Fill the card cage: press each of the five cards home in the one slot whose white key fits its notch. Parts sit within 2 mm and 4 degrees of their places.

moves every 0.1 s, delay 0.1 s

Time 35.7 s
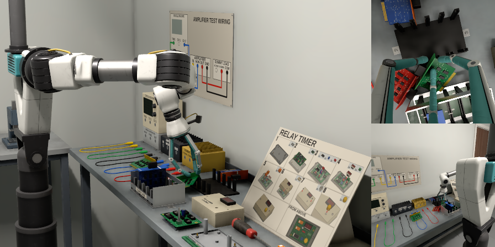C512 R507655769533594502469512406026t500480700i517510699m483510699e489553686

hold
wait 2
Rt500505500i496497500m504497500
hold
Rt500505500i496498500m504497500
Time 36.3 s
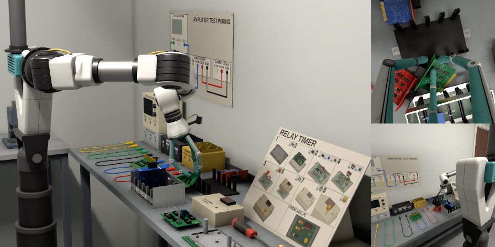C512 R507655769534594502469513406024t500481700i516509700m484509700e489554686

Rt500505500i495498500m504498500
Rt500505500i496498500m504498500
Rt500505500i496497500m504498500
Rt500505500i496497500m504498500
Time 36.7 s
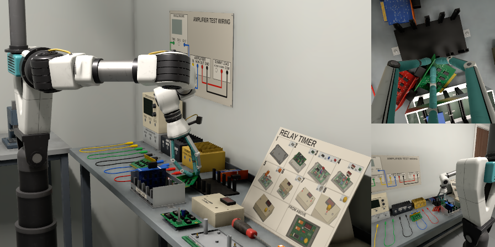C512 R507655769534594502469513406010t500489700i510506700m490506699e489554686

Rt500505500i496498500m504498500
Rt500500499i495497500m504497500
Rt500503499i498498499m502498499
Rt500510497i492494496m508495496
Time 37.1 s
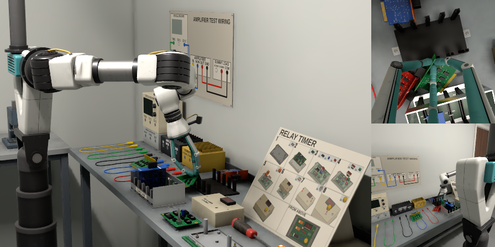C512 R507655769534594502469513406003t500491700i506504700m494504700e489554686

Rt500516494i484490491m516491492
Rt500518492i480488489m520488490
R498499500t500517493
hold
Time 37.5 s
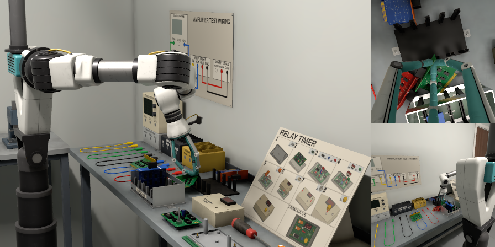C512 R507655769534594502470513406000t500494699i504504699m496504699e489554686

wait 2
R498492500t500519492i478486488m521486488
R499484500t500521491i476484487m524484487
R504478499i475484487
R509475497t500521491
R515475495500499500500
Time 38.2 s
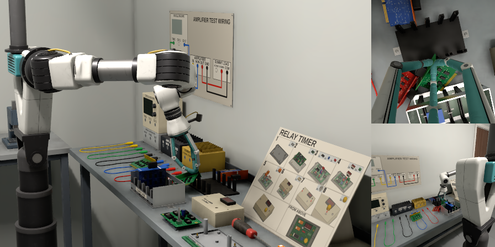C512 R508652769534594502470513406000t500494699i504504699m496504699e489552685

R521474491501498500500e493490482
R525473486501495501500e490490474
R527473481501493502500e487493466
R527474478501491503500e486496466
